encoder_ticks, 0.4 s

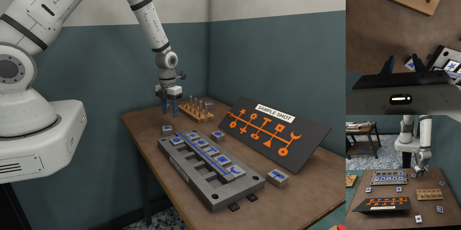R joints -26 41 114 -1 25 -9, 497 212 68, 1 -1 -100, 59 -81 1, 50. Torso joints 584. Base. Camera 352 -566 400, 18 90 -40, 98 -22 -4
1751,2517,3340,2034,2332,1948,50,584,0,0,2048

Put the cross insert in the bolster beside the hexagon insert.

1633,2581,3182,2053,2422,1882,50,584,0,0,2048
